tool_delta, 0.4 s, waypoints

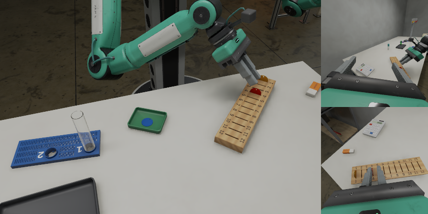R 224 407 520, 60 69 -40, -53 -3 -85, 15. L 500 244 603, -51 10 -86, -81 27 51, 110. Camera 485, -3 69 72, 100 4 0

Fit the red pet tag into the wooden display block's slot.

R497487520501502502500 L500500500500500500500
